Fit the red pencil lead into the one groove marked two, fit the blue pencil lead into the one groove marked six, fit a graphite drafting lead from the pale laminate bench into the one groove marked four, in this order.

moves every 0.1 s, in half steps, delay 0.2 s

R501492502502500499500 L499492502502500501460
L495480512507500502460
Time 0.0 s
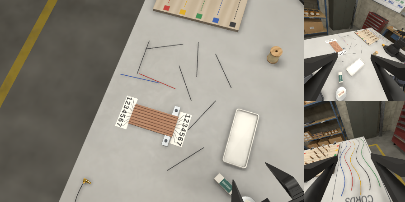C568 R604696507413545523532514594066 L536671278473552581589482541066

L487462530512502505460
L478438556520502507460
L467412579528504511468
L461396595535504513500
L459388600540504516500
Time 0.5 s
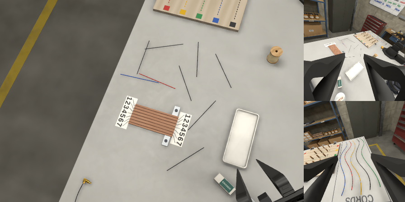C568 R604696507414545523532515594066 L535667282473547584590481539033

L455386601541500514500
L446388599541496514500
L433400599536488511500
L419418600531482508500
L409438601524474504500
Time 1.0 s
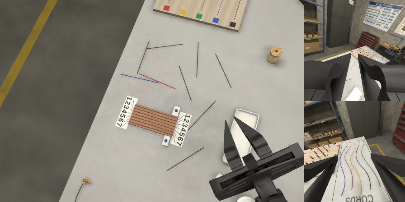C568 R604696507414545523532515594066 L526648301471523593593483533014

L403456603519470501500
L401472603515468500500
L403484603513466503500
L405498602511466503500
L410512603509464502500
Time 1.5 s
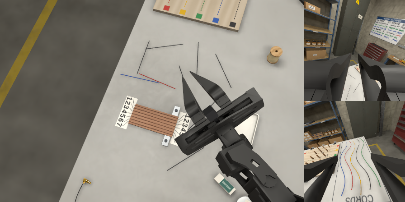C568 R604696507414545523532515594066 L508640320454511588586480547014

L412534598504464499500
L421554592499464496500
L434578580491464490500
L450598569484468486500
L466610559476474481500
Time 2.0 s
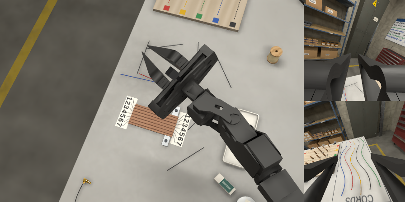C568 R604696507414545523532515594066 L491648339435510575572479566014

L477616552473478478500
L486618547473480476500
L495620545473482476500
L503622543473484478500
L510624539473486478500
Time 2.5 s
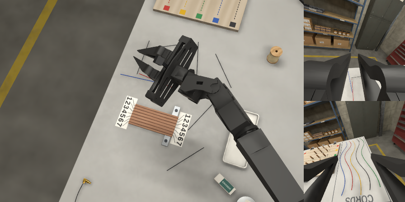C568 R604696507414545523532515594066 L484673350426532559557486581014

L518626535473490478500
L522626529473492478500
L530626525474494480500
L534624520474494480500
L536614517476496481500
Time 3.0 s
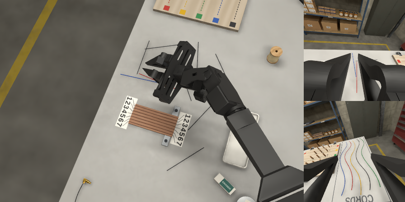C568 R604696507414545523532515594066 L486701356428554543549496587014

L531598514479498483500
L522576513486500487500
L510552508494500491500
L503528505
L500506506
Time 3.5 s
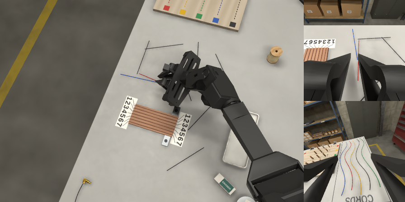C568 R604696507414545523532515594066 L492725358435569531547505588014

L498492507
hold
hold
L505494511503502503496
L512504515504504507500
L517510518504506507500
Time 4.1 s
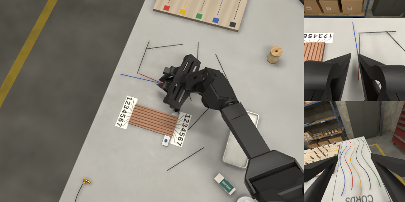C568 R604696507414545523532515594066 L493729357436570530547505588014

L519510518504506507500
L513504511503506505500
L508498508
hold
hold
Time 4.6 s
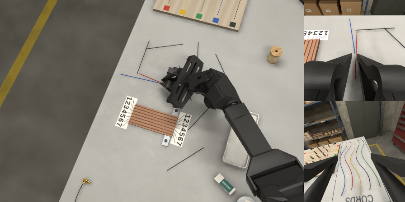C568 R604696507414545523532515594066 L495732359434568533549505587010

L501490504
hold
L501492504
L503498505
L505506505
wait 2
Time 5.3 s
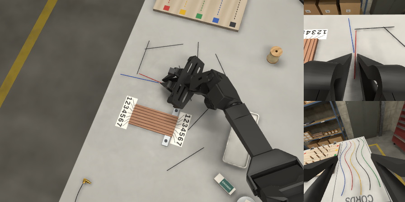C568 R604696507414545523532515594066 L495733360434568533549505587010

hold
hold
L502492506502500501497
hold
L502492506502502501497
hold
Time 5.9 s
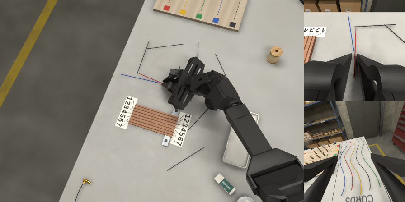C568 R604696507414545523532515594066 L496734360434568533549505587006

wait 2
L501444510509500504500
L499400511516500506500
L493368498520496507500
L489340474522492506500
L492348440518488506500
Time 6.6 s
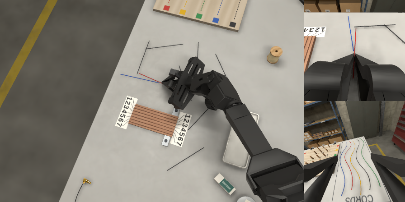C568 R604696507414545523532515594066 L496734360434567534549505587001

L500384407511484503500
L503432389504484501500
L503472389502486499500
L499502413498490501500
L498516445498496501500
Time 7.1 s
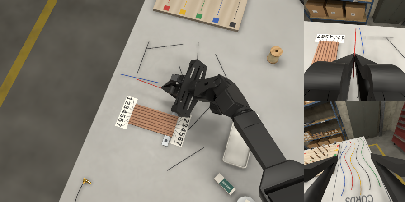C568 R604696507414545523532515594066 L496721348431566531542501591001

L497514472500500500500
L494504487
L494496493
hold
hold
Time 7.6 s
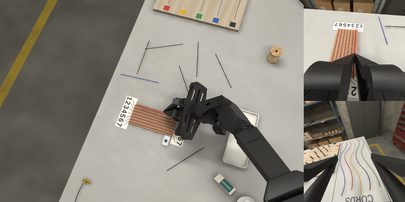C568 R604696507414545523532514594066 L496729335432568525538504592001

hold
hold
L494488502
L492494500502502501500
L490498501
L492502500
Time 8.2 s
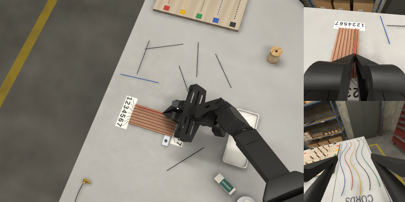C568 R604696507414545523532514594066 L496730335431568526539504592001

L494502500
hold
hold
hold
L498498501
L498500501
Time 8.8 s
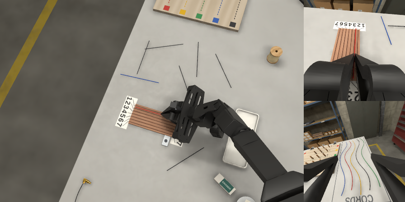C568 R604696507414545523532514594066 L495731335431568526539504592001

L498502501
hold
hold
hold
hold
L498500499
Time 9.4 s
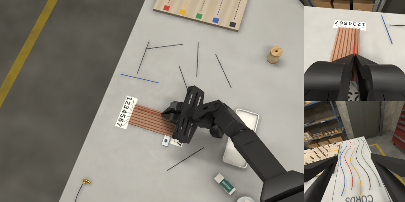C568 R604696507414545523532514594066 L495732335431568526539504592001

L499504498
hold
L498502499
hold
hold
L498496501502500499508
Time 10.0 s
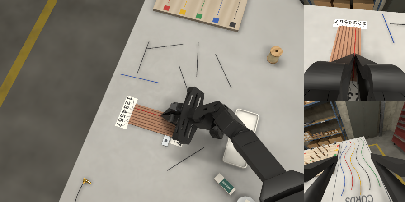C568 R604696507414545523532514594066 L495733335431568526539504592001

hold
hold
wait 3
L497456503509500504506
L493420512514500507500
L486406531515498508500
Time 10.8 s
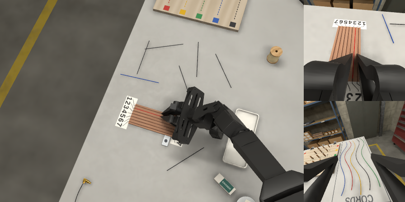C568 R604696507414545523532514594066 L495733335432568527539504592008

L476398558515494510500
L468396587513490511500
L466412606511486510500
L473452607503486503500
L481476598501488498500
